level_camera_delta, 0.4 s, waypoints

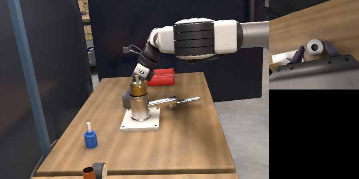R -57 377 1064, -55 84 6, 13 2 99, 70. Base. Camera 431, -3 33 94, 99 10 0

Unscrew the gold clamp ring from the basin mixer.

R507409487486524476493 B500500500
